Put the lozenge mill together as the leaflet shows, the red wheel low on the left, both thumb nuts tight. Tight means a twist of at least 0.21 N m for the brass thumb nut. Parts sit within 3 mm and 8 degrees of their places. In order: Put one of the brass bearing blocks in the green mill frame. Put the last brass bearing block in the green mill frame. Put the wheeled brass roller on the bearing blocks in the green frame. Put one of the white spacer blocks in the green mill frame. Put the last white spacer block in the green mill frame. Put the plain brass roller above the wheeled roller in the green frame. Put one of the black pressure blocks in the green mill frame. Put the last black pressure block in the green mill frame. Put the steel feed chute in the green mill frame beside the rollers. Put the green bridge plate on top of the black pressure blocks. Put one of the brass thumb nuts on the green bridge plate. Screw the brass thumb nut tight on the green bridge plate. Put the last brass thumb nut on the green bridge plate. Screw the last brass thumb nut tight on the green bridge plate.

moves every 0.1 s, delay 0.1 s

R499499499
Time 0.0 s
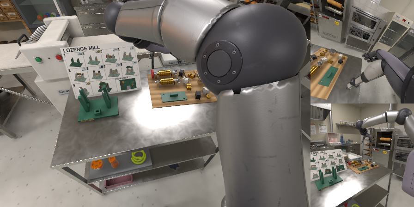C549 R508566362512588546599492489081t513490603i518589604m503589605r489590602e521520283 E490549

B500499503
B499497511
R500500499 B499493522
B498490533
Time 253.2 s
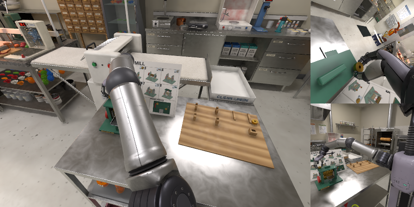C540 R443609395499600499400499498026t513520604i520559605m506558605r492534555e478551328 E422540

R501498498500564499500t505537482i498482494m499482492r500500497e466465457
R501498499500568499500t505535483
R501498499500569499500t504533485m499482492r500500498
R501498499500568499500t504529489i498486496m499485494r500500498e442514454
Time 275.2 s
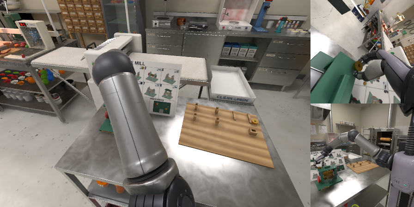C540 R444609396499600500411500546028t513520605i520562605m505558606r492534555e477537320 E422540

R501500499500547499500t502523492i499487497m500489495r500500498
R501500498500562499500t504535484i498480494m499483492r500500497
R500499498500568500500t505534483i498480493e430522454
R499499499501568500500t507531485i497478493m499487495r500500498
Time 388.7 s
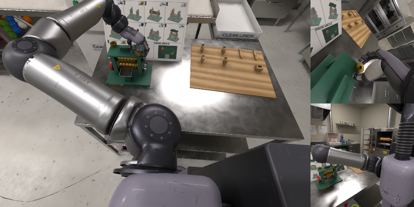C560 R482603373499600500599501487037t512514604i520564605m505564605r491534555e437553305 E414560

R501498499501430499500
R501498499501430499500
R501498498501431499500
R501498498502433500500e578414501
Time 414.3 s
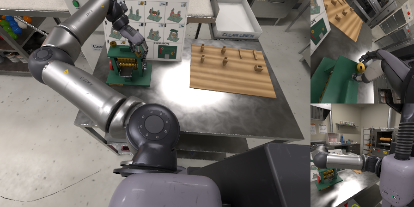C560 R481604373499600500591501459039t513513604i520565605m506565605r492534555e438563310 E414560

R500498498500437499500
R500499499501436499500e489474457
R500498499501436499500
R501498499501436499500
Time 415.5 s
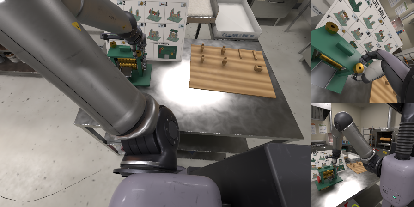C560 R481604373500600500526500597039t513513604i520565605m506565605r492534555e459515293 E414560

hold
hold
hold
hold
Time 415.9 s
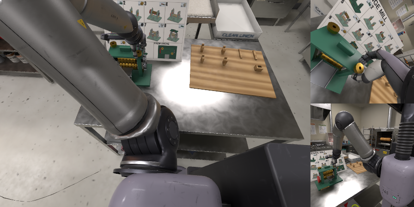C560 R481604373500600500524500597039t513513604i520565605m506565605r492534555e461514293 E414560

R501499498
R501498497
hold
R501499498
hold
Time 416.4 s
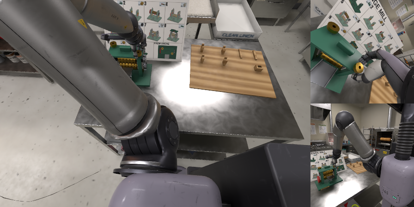C560 R482603372500600500524500597039t513513604i520565605m506565605r492534555e462514293 E414560

Rt500504500i500497500m500496500
R500499499t500512500i500489500m500488500
Rm500488500
Rt500510500i500490500m500495500
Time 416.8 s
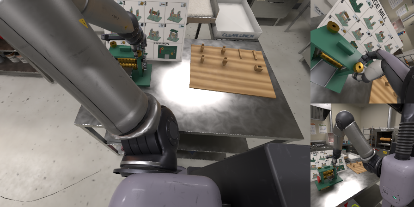C560 R482603372500600500524500597030t513518604i520561605m506560605r492534555e462514293 E414560

Rt500501500i499500500
Rt501516495i499494498m499492496r500500499
Rt503530488i498486495m499484493r500500497
Rt505539480i497480492m499480490
R500499499500503500500
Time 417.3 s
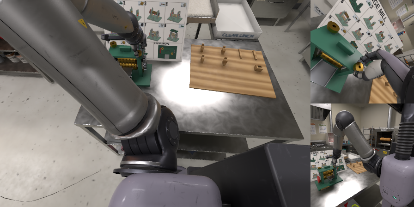C560 R482603372500600500524500597021t512522604i520556605m505555605r492534554e462514293 E414560

R499499500500515500500t506539480i497479492m497479490r500500498e462525493
R498499499500530500500r500500498e436550488
R498499499500542500500t506539479r500500498e428568488
R500500499500552500500t508538480i497481493m496480490r500500498
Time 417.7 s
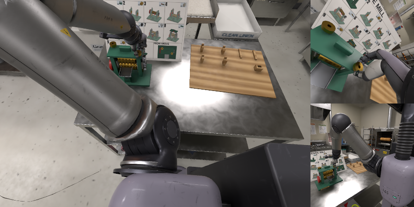C560 R482603372500600499538501593020t511522604i520555605m508554605r492534551e452520291 E414560

R500500499500558499500t509535483i497483494m497481491r500500498
R501499499501547498500t511533484i497485494r500501498
R500499499501528498500t512531486i497487495m494483492r500501498
R500499499500512500500t512530488i497488496m494483493
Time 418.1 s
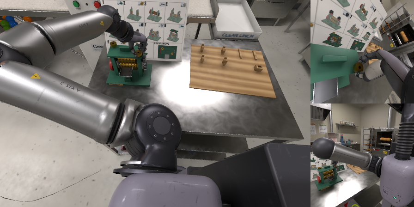C560 R482603372500600500583500556019t507522604i521553605m510555605r492534549e434546290 E414560

Rt512529488r500501499
Rt511531487i497486495m499484493
Rm501487494
Rt507532486i497484494
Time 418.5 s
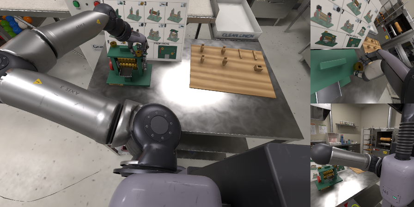C560 R482603372500600500588500547019t513522604i521555605m503552605r492536547e433550291 E414560

hold
R500500501501510500500
R500500501500530500500
R500499501500540500500
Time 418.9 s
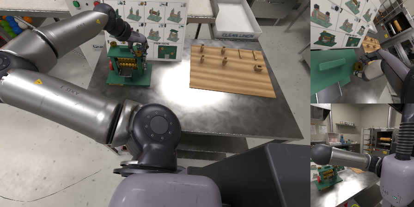C560 R482603372500600500591500542020t513522604i521555605m505553605r492536547e432550292 E414560

R500499501500533499500
hold
Rm499485493
hold
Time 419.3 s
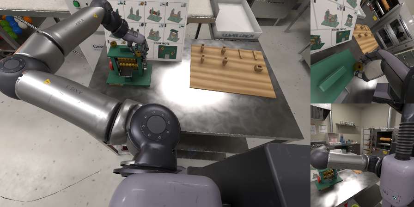C560 R482603372501600500599499510020t512522604i521555605m505553605r492536547e433557298 E414560

hold
R501499501500522501500t509533485
R501499501500540501500e511513530
R501499501500539500500
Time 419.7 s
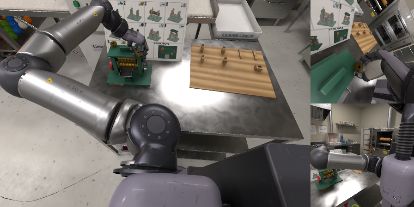C560 R482603372500600500600500498020t512522604i521555605m504553605r492536547e433557299 E414560

R501499501500525500500
hold
Ri496483493
hold
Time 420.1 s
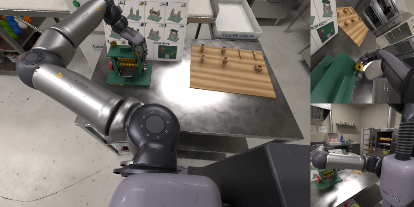C560 R482603372500600500595500470020t511522604i521555605m504553605r492536547e436561306 E414560

hold
R502499501500522500500t509535484i498482493
R502499500500540500500t509536483m500484493
R502499501500539500500t509536482i498481492m500484492
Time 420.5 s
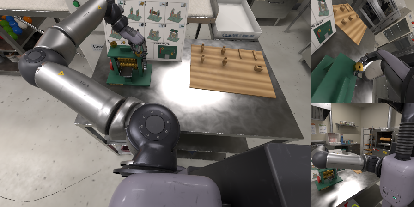C560 R482603372500600500591500459020t512522604i519555605m504553605r492536547e437561308 E414560

R502499500500525500500
R502499500i498481493
hold
Rt510537481i499480492m501483491
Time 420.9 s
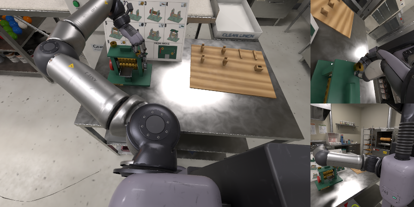C560 R482603372501600500576500435019t511522604i519555605m503553605r492536547e441561314 E414560

hold
hold
Rt505520494i497490497m502491497
Rt499500500i499500500m501501501
Rt500498500i499502500m501502500
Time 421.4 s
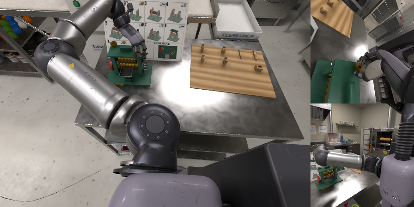C560 R482603372500600500576500435019t511522604i521555605m501553605r492536547e442561315 E414560

Rt500498500i499503500m500503500
Rt501498500i499504500m500504500
Rt502494500i500508500m500508500r500499502
Rt503492500m502509500r500499504
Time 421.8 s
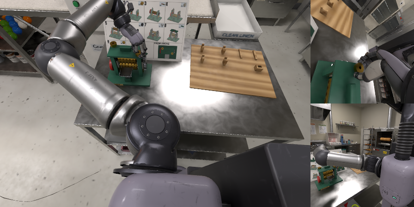C560 R482603372500600500576500434026t510519604i520558605m502557605r492536547e442561315 E414560

Rt502495500m503506500r500498505
Rt501499500r500499505
Rr500499504
R500499499500488500500
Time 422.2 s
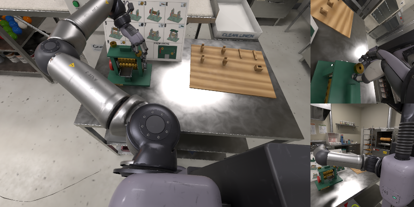C560 R482603372500600500576500434040t512512604i520565605m504565605r492534552e442561315 E414560

R500499499500468500500e484502476
R500499499500449500500r500500501
R499499498501438500500
R500499498501434500500
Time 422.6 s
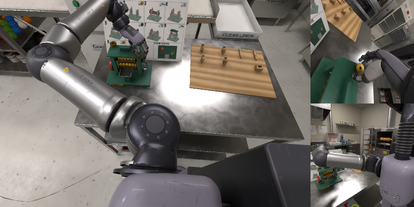C560 R482603372500600500591500458039t512513604i520565605m505565605r492534555e437561309 E414560

R500499498501433499500e487475454
R501498499501433499500
R500498499501433499500
R501498499501436499500
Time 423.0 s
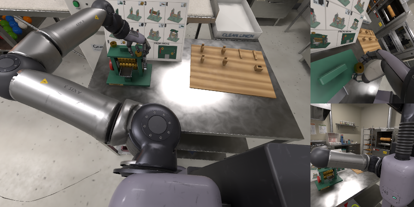C560 R482604373499600500594501533039t512513604i520565605m505565605r492534555e433553294 E414560

R501498498501441499500
R501498498501446499500e571414505
R501499498501458499500
R501499499501470499500
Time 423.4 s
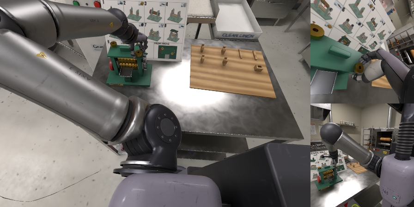C560 R482603373499600499550501586039t512513604i520565605m505565605r492534555e447526290 E414560

R500499499501483499500
hold
hold
R499499499500499500500
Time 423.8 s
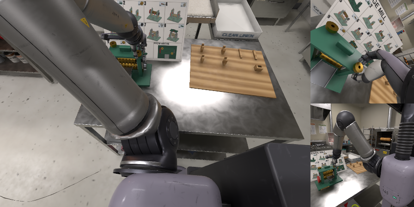C560 R482603372500600500526500597039t512513604i520565605m505565605r492534555e463513293 E414560

R500499499
hold
hold
hold
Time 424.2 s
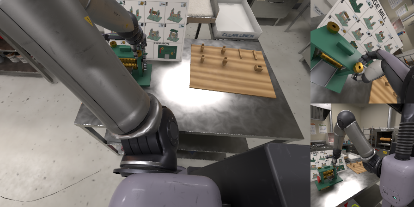C560 R482603372500600500525500597039t512513604i520565605m505565605r492534555e464513293 E414560

Rt500508500i500492500m501491500
Rt500512500i500488500m501488500
Rt500512500i500488500m500488500
Rt500503500i499494500m500494500
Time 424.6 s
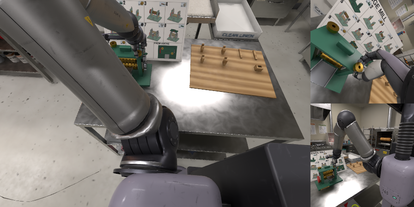C560 R482603372500600500525500597024t512520605i521557606m506557606r492534555e464513293 E414560

Rt501514496i498494498m499493496r500500499
Rt503529488i497487495m499486492r500500498
Rt505540479i497481491m499481489r500500497
Rt505538480
R501499499500508500500t505539480i497479492m499479490r500500498
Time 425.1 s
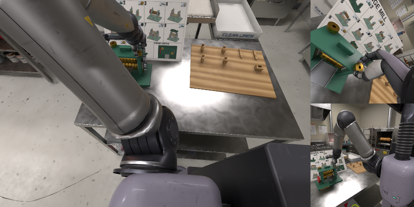C560 R482603372500600500525500597021t512522604i520555605m506555605r492534554e464513293 E414560

R500499499500523500500r500500498e444537490
R500499499500537500500r500500498e425559487
R501499500500550500500i498478491m505484492r500500498e423579490
R502499499500559500500
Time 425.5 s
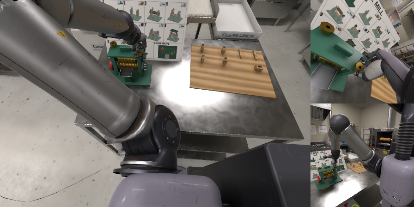C560 R482603372500600500543501590018t510523604i519555605m499551604r492534551e451522291 E414560

R502499499500553499500t509536482i496480492r500501498
R500499500500536498500t510534485i493484494m498483492
Rt512530487i495487495m496485493r500501498
Rt515528489i497488496m496486494
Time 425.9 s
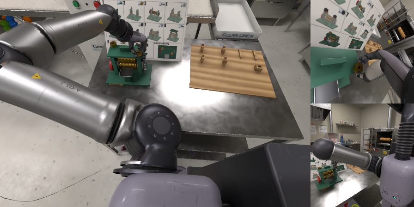C560 R482603372500600500585500552017t504523603i521552605m509554605r492534549e434546291 E414560

Rt517526490i497489496m496487494r500501499
Rt518525491i497490496
Rt518524492m498488495r500501499
R500499499t517525491
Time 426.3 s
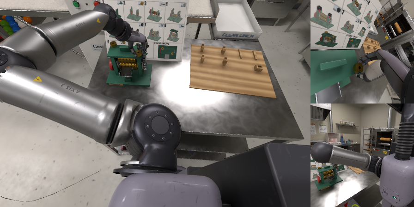C560 R482603372500600500588500548018t505523603i520553605m505554605r492535547e433548291 E414560

Rt513521494i498490497m500491496
Rt503507499i499496499m500497499
Rt499500500i500501500m500501500r500500501
Rt499499499i500502500m499502500
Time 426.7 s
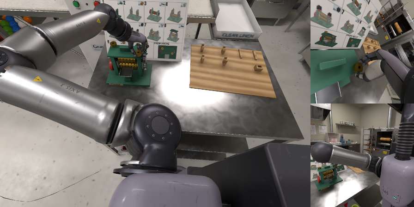C560 R482603372500600500588500548020t506521604i520554605m505554605r492536547e433548291 E414560

Rt500498499i500503500m500503500
Rt501496500i500504500m500504500
Rt504490500i500510500m500510500r500498503
Rt505493501i500507500m500508500r500498505
